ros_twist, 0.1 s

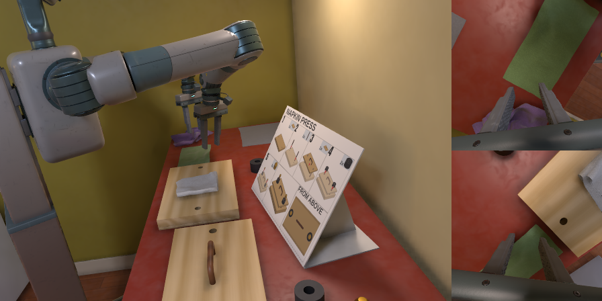R 536 25 95, -10 14 -99, -99 -12 8, 49. L 591 258 95, -5 -4 -100, -99 -11 5, 49. Base. Camera -73 -1126 565, 47 80 -36, 83 -54 -14

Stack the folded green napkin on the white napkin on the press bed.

right_twist: {linear: {x: -0.003, y: 0.006, z: 0.004}, angular: {x: 0.13, y: -0.14, z: 0.61}}
right_gripper: {position: 0.049}
left_twist: {linear: {x: -0.041, y: 0.026, z: 0.000}, angular: {x: -0.03, y: -0.15, z: 0.62}}
left_gripper: {position: 0.049}
cmd_vel: {linear: {x: 0.000, y: 0.000}, angular: {z: 0.00}}
